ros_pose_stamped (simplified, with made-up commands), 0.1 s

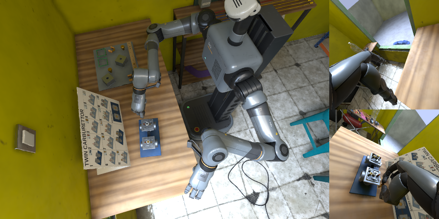R 556 102 149, 0 -1 -100, 52 85 -1, 0, tips 17 35 108, 25 55 109, 6 44 68, -13 42 60. L 424 509 239, 1 0 -100, -64 -77 0, 96, tips 17 13 122, 29 -106 123, 6 -107 125, -18 -107 121. Base. Camera 523 502 1064, -8 -38 -92, -96 29 -3
right_pose: {position: {x: 0.5561, y: 0.1019, z: 0.1489}, orientation: {x: 0.270, y: 0.963, z: -0.003, w: 0.000}}
right_gripper: {position: 0.0000}
right_thumb: {thumb_x: 0.0172, thumb_y: 0.0345, thumb_z: 0.1080}
right_index: {index_x: 0.0246, index_y: 0.0547, index_z: 0.1092}
right_middle: {middle_x: 0.0056, middle_y: 0.0438, middle_z: 0.0678}
right_ring: {ring_x: -0.0134, ring_y: 0.0415, ring_z: 0.0604}
left_pose: {position: {x: 0.4235, y: 0.5091, z: 0.2385}, orientation: {x: 0.941, y: -0.339, z: 0.003, w: 0.000}}
left_gripper: {position: 0.0960}
left_thumb: {thumb_x: 0.0169, thumb_y: 0.0126, thumb_z: 0.1220}
left_index: {index_x: 0.0291, index_y: -0.1060, index_z: 0.1235}
left_middle: {middle_x: 0.0056, middle_y: -0.1069, middle_z: 0.1246}
left_ring: {ring_x: -0.0180, ring_y: -0.1070, ring_z: 0.1210}
base: {forward: 0.0000, left: 0.0000, turn_left: 0.000}

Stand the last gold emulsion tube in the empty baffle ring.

right_pose: {position: {x: 0.5594, y: 0.1476, z: 0.1507}, orientation: {x: 0.270, y: 0.963, z: 0.001, w: 0.002}}
right_thumb: {thumb_x: 0.0180, thumb_y: 0.0381, thumb_z: 0.1066}
right_index: {index_x: 0.0246, index_y: 0.0517, index_z: 0.1081}
right_middle: {middle_x: 0.0056, middle_y: 0.0438, middle_z: 0.0677}
right_ring: {ring_x: -0.0132, ring_y: 0.0415, ring_z: 0.0603}
left_pose: {position: {x: 0.4234, y: 0.5090, z: 0.2384}, orientation: {x: 0.941, y: -0.339, z: 0.003, w: 0.001}}
